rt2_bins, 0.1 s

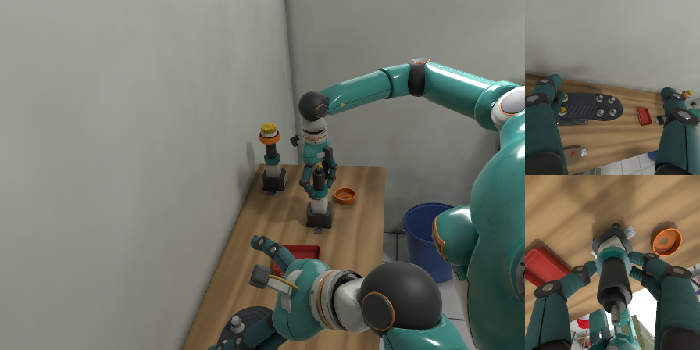R 491 -276 913, 0 0 -100, -40 -92 0, 40, tips 0 -28 145, 12 28 146, -12 29 147. L 416 348 1189, 83 -27 -48, -3 -90 43, 126, tips 0 75 145, 12 -74 147, -12 -74 147. Base. Camera 198 722 1650, 34 -76 -55, -93 -34 -11

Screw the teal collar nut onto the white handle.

0 128 128 128 128 128 94 205 128 128 128 128 128 128 128 128 128 128 128 128 128 128 128 0 128 128 128 128 128 128 128 128 128 128 128 128
